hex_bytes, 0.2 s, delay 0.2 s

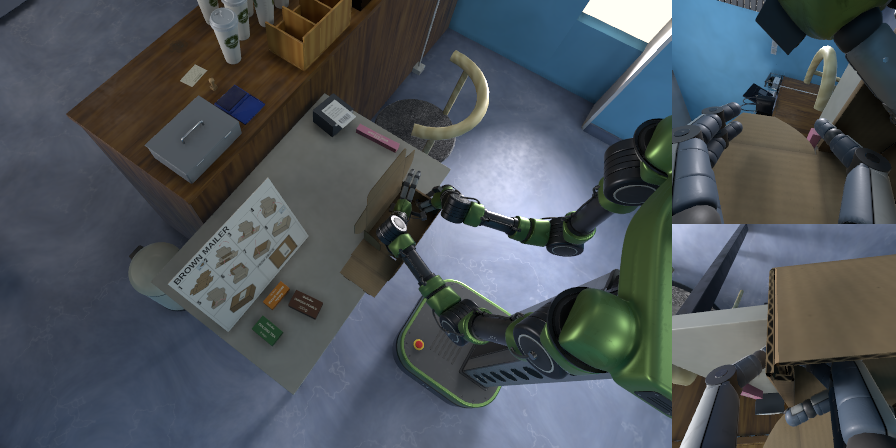R 368 1359 667, -41 87 29, -59 -1 -81, 5, tips 0 -10 143, 12 12 145, -12 12 145. L 317 1260 688, 39 -5 92, 15 99 -1, 81, tips 0 43 147, 12 -55 146, -12 -54 147. Base. Camera 2170, 3 92 39, 100 -4 0

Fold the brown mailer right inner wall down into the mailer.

8028037FB800800800FFF8008237EF8007EE7FC8007DD7F67FC8027FB8008008002DA8008517E6800800800800800800800800800
